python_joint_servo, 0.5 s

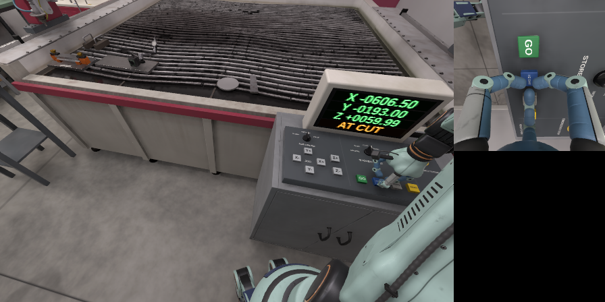R joints 59 22 109 10 46 -10, 230 -394 964, 0 0 -100, 57 -82 0, 13, tips 0 -14 133, 12 7 133, -12 7 133. Torso joints 269. Base. Head -12 52. Camera 47 194 1512, 60 -13 -79, -21 -98 0
arm.servo_j([1.025, 0.383, 1.897, 0.178, 0.796, -0.178])
arm.gripper.move(0.013)
arm.move_thumb(0.000, -0.014, 0.133)
arm.move_index(0.012, 0.007, 0.133)
arm.move_middle(-0.012, 0.007, 0.133)
torso.move(0.269)
base.move(0.000, 0.000, 0.000)
head.move(-0.209, 0.907)

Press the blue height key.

arm.servo_j([1.020, 0.414, 1.909, 0.186, 0.751, -0.185])
arm.move_thumb(0.000, -0.014, 0.132)
head.move(-0.209, 0.904)
